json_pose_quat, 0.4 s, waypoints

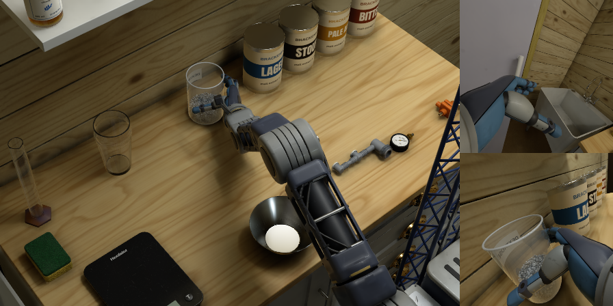R 13 -890 964, 32 -88 -34, -94 -34 -1, 81, tips 12 -27 94, 18 105 94, 3 106 95, -11 106 92. L 624 4 1231, 4 -93 -37, -100 -3 -4, 81, tips 13 10 103, 18 -89 104, 3 -89 105, -11 -90 102. Camera 810 179 2310, -41 -50 -76, -78 62 1
{"right": {"position": [0.013, -0.890, 0.964], "rotation": [0.328, 0.669, -0.473, 0.470], "gripper": 0.081, "thumb": [0.012, -0.027, 0.094], "index": [0.018, 0.105, 0.094], "middle": [0.003, 0.106, 0.095], "ring": [-0.011, 0.106, 0.092]}, "left": {"position": [0.624, 0.004, 1.231], "rotation": [0.380, 0.586, -0.585, 0.413], "gripper": 0.081, "thumb": [0.013, 0.010, 0.103], "index": [0.018, -0.089, 0.104], "middle": [0.003, -0.089, 0.105], "ring": [-0.011, -0.090, 0.102]}}

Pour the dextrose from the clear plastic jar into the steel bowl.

{"right": {"position": [0.012, -0.890, 0.964], "thumb": [0.013, -0.021, 0.098], "index": [0.018, 0.089, 0.104], "middle": [0.003, 0.088, 0.105], "ring": [-0.011, 0.089, 0.103]}, "left": {"rotation": [0.379, 0.586, -0.585, 0.413]}}
